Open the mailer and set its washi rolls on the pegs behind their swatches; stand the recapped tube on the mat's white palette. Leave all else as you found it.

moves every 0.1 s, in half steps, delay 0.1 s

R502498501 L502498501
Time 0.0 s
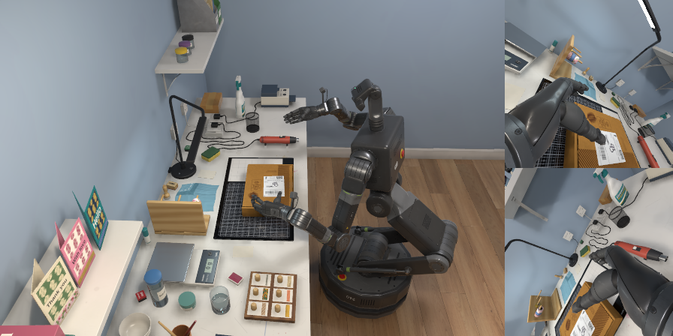C539 R533797709420515442448532579096t515488623i521606624m504606625r487607622l472604602e624837758 L496817586486520597599498514096t515512623i521394624m504394625r487393622l472396602e571867566

B499503505
B495509516
B489519533
B483527548
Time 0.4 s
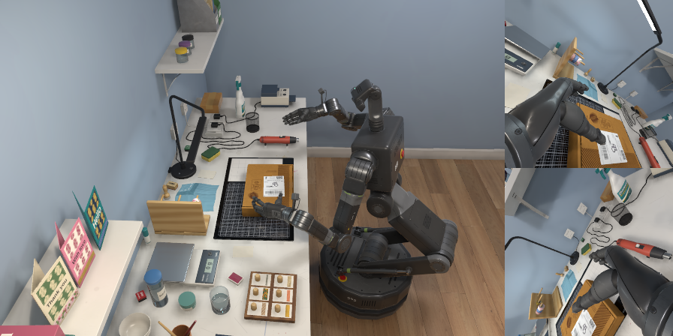C539 R531798704422515439446532578096t515488623i521606624m504606625r487607622l472604602e621836756 L497817581484521596599498517096t515512623i521394624m504394625r487393622l472396602e573867564

B478535562
B475539569
B474541574
B474540572
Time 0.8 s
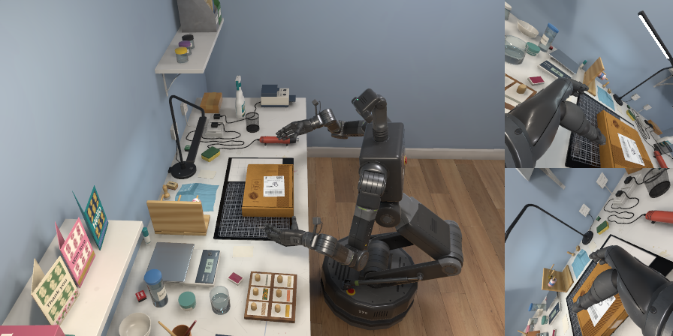C539 R522797667434515427433532567096t515488623i521606624m504606625r487607622l472604602e603836737 L510817539467520592594498534096t515512623i521394624m504394625r487393622l472396602e586867539

B476538568
B479533560
B484526548
B489518532
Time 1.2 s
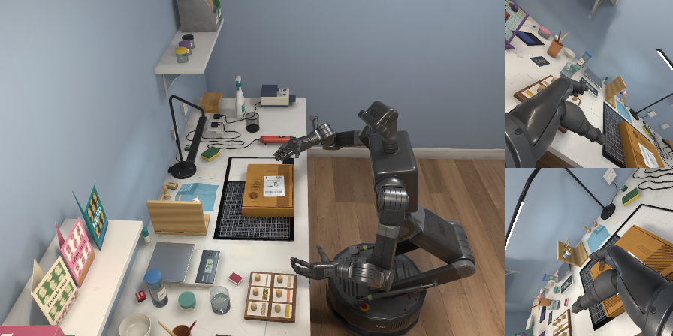C539 R520797627448515416422531554096t515488623i521606624m504606625r487607622l472604602e586836711 L532817500450520584586498551096t515512623i521394624m504394625r487393622l472396602e607867513

B495509515
hold
hold
hold
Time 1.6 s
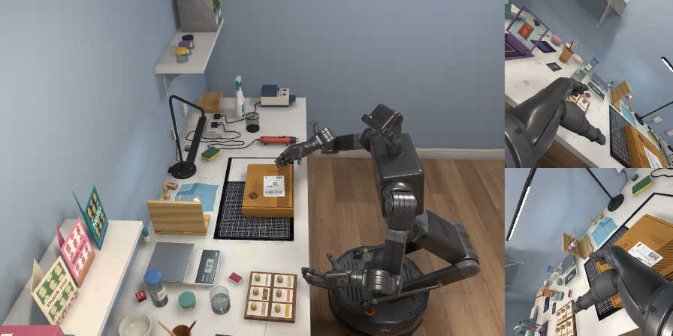C539 R521797620452515414420532550096t515488623i521606624m504606625r487607622l472604602e582837702 L538817493447521582584498554096t515512623i521394624m504394625r487393622l472396602e615867506

hold
hold
hold
hold
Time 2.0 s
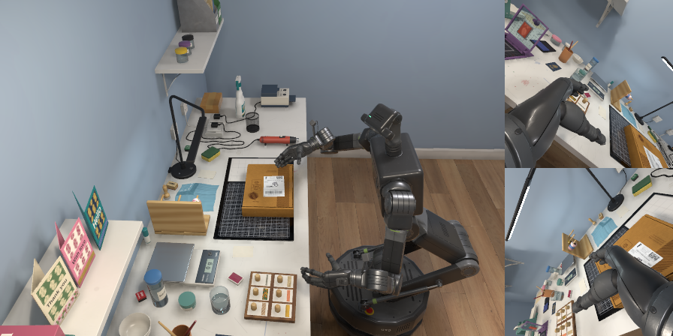C539 R520797619452515414420532550096t515488623i521606624m504606625r487607622l472604602e582836702 L537817493447520582584498554096t515512623i521394624m504394625r487393622l472396602e615867506

hold
R503498499
R504496493496496499500
R510494482491492497500e499496502
R515494473485486495500e500494506
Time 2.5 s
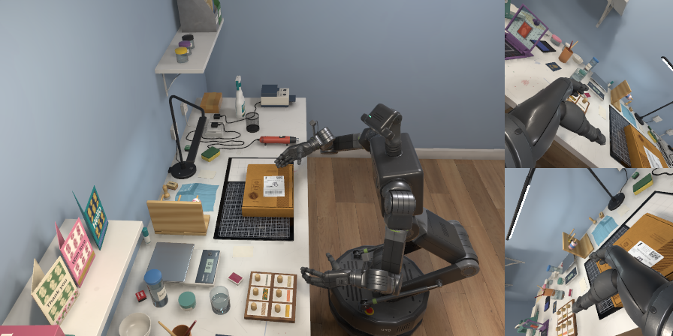C539 R521797618453514413419533549096t515488623i521606624m504606625r487607622l472604602e582837702 L537817493447520582584498554096t515512623i521394624m504394625r487393622l472396602e615867506

R523492463479482493500e499492508
R527490456474478489500e498492506
R534486448467474485500e498488506
R543482443462470481500e497488508
